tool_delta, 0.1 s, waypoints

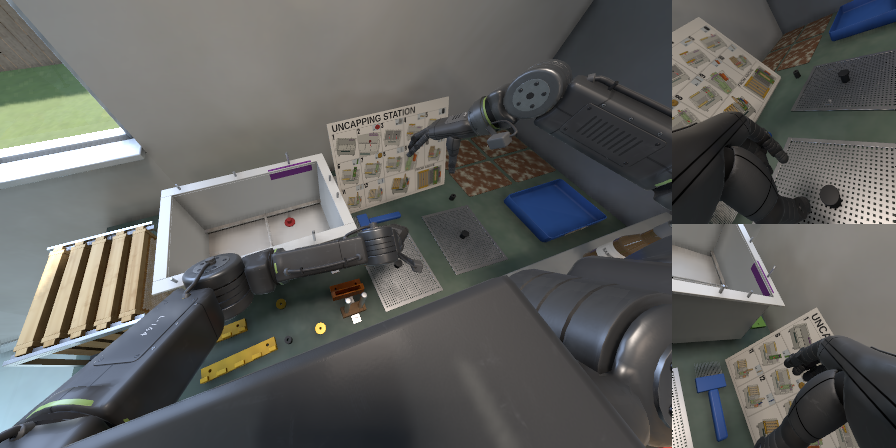R 215 351 396, 0 100 0, -81 0 58, 81, tips 13 -10 103, 18 89 104, 3 90 105, -11 90 102, -24 88 86. L 170 551 270, 20 98 -5, -45 5 -89, 24, tips 12 -14 104, 13 -64 105, 5 -37 62, -9 -34 55, -18 -33 50. Base. Head -19 57. Camera 647, 0 84 54, 100 0 0

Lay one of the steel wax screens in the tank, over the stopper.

R501500500500500501500 L507501537500506488501t500500500i500499500m500500500r500500499l501500499 B499499500 E504500
